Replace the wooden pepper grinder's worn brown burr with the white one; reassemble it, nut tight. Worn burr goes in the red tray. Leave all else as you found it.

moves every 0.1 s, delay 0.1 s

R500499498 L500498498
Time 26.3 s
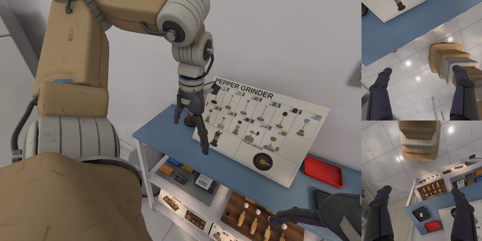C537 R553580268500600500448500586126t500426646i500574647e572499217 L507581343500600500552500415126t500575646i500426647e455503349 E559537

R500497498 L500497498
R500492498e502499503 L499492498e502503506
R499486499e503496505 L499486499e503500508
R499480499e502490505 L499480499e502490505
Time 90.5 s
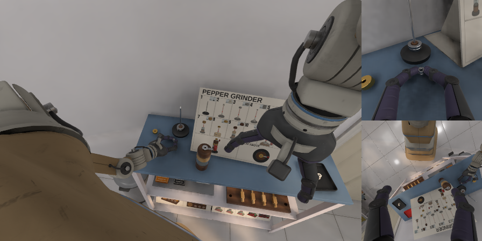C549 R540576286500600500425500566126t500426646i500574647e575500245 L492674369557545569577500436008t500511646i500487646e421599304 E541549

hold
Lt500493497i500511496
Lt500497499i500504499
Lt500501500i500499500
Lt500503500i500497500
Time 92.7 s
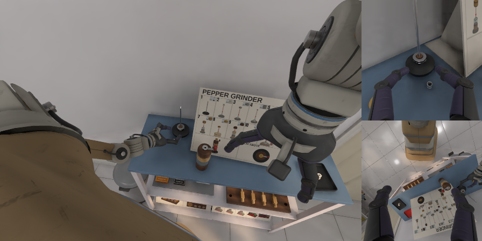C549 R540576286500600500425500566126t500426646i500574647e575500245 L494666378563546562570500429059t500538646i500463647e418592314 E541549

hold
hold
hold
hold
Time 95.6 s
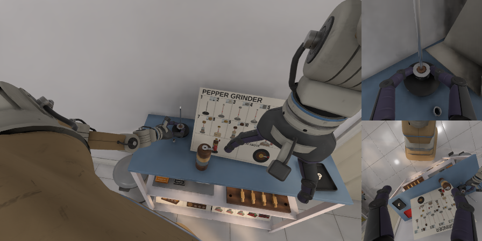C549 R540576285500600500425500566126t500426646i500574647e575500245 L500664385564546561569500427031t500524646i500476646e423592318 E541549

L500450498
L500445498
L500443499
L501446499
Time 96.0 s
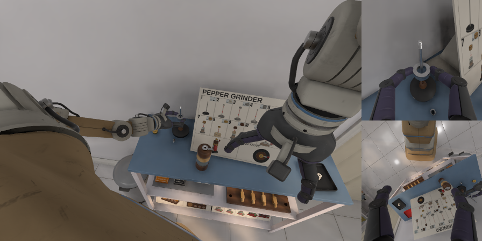C549 R540576285500600500425500566126t500426646i500574647e575500245 L500643385564547561569500428031t500524646i500476646e411580322 E541549

L501448499e484467514
L500458495500501499500
L500475486500502500500
L500495476500503500500
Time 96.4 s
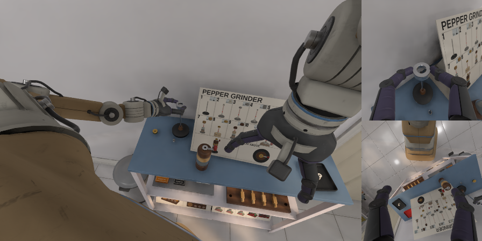C549 R540576285500600500425500566126t500426646i500574647e575500245 L500627383565546561568500427031t500524646i500476646e406570326 E541549

L500514467501504500500
L500529463501504499500
L499538464500503499500
L499542468500502500500
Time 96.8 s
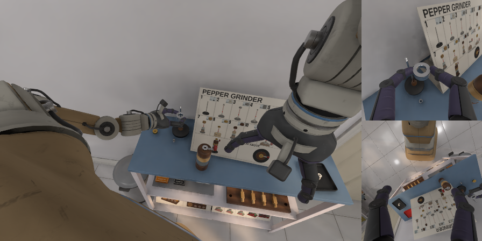C549 R540575285500600500425500566126t500426646i500574647e575500245 L500637368568546557564500423031t500524646i500476646e405576320 E541549

L500544471500502500500
L500546473501502500500e514529480
L500545475501502500500
L500545478500502500500
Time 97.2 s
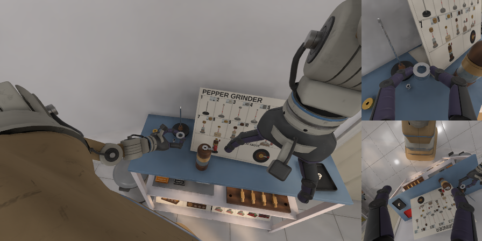C549 R540576285500600500425500566126t500426646i500574647e575500245 L500657357570546555562500421031t500524646i500476646e410588311 E541549

L500543481
L500535486500501500500
L500523492500501501500
L500511497
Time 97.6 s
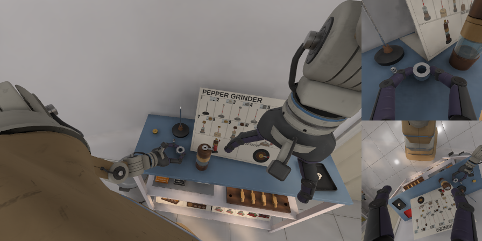C549 R540576286500600500425500566126t500426646i500574647e575500245 L500673352571546554560500420031t500524646i500476646e417597304 E541549

L500503499
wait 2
Lt500491497i500513496
Lt500497499i500505499
Lt500501500i500499500
Lt500503500i500497500
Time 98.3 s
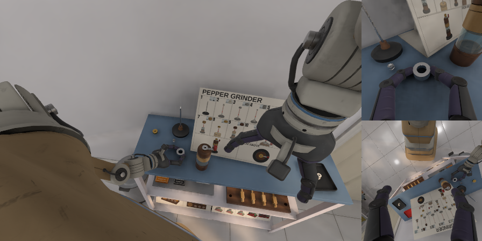C549 R540576286500600500425500566126t500426646i500574647e575500245 L500674352571546553560500420033t500525646i500475646e418597304 E541549

Lt500505500i500495500
Lt500509500i500492500
Lt500507500
Lt500504500i500496500
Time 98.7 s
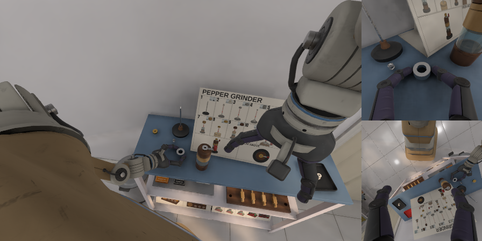C549 R540576286500600500425500566126t500426646i500574647e575500245 L500674352571546553560500420048t500533646i500468647e418597304 E541549

hold
hold
L496490499500498499500t500496500i500504500
L492482502500497499500t500497500
L491479516501496499500t500496500
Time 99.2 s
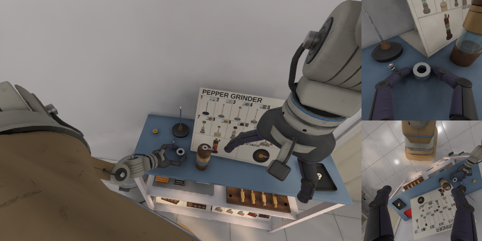C549 R540576286500600500425500566126t500426646i500574647e575500245 L499672352570546555562500421047t500532646i500468647e415596304 E541549

L492480532501496499500t500497500i500505499
L493484546501496499500t500493499i500511498e502490521
L494490551501496499500t500498500i500504500e509494522
L497496546501496500500t500501501i500498501
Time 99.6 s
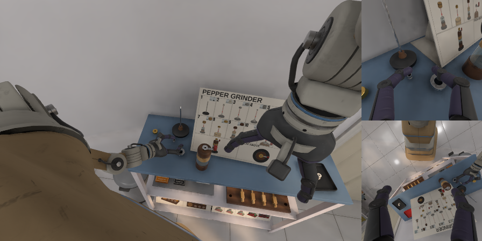C549 R540576286500600500425500566126t500426646i500574647e575500245 L496665367567544559566500425034t500527645i500476645e415592312 E541549

L500499536501497500500t500503501i500494501
L501499519
hold
L500499499
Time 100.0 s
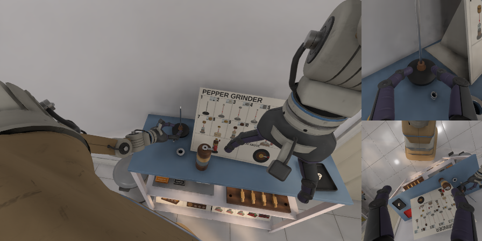C549 R540576285500600500425500566126t500426646i500574647e575500245 L495665380566543562568500427040t500529646i500472646e419592314 E541549

hold
hold
L505501503t500494500i500505500
L510504508
